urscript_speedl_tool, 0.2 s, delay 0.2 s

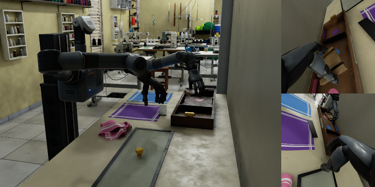R 52 370 1230, 0 100 -1, 79 1 61, 56, tips 17 11 123, 27 83 125, 6 83 124, -16 83 121. L 322 416 1573, 8 100 3, -23 -1 97, 93, tips 17 9 123, 28 -100 124, 6 -101 124, -17 -100 121. Base. Camera 501, 0 26 97, 100 1 0

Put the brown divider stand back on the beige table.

speedl(in_tool([0.000, 0.000, 0.000, 0.00, 0.00, 0.00]), a=5) # right
rq_move(106) # right
set_thumb([0.000, 0.000, 0.000]) # right
set_index([0.000, 0.000, 0.000]) # right
set_middle([0.000, 0.000, 0.000]) # right
set_ring([0.000, 0.000, 0.000]) # right
speedl(in_tool([0.069, -0.040, -0.006, -0.02, 0.01, -0.65]), a=5) # left
rq_move(47) # left
set_thumb([0.000, 0.000, 0.000]) # left
set_index([0.000, 0.000, 0.000]) # left
set_middle([0.000, 0.000, 0.000]) # left
set_ring([0.000, 0.000, 0.000]) # left
set_base([0.000, 0.000, 0.00])
